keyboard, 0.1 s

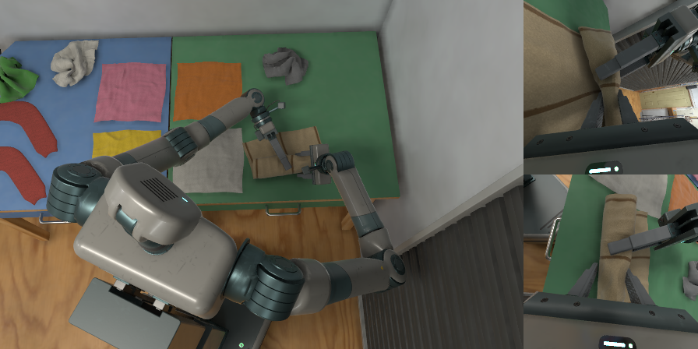R 147 1507 578, -38 87 32, -9 -37 92, 62. L 99 1503 573, 48 40 -78, 4 -90 -44, 29. Base. Camera 2357, 1 94 34, 100 -1 0

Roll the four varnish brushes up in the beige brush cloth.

R> s1 x5 L> x6
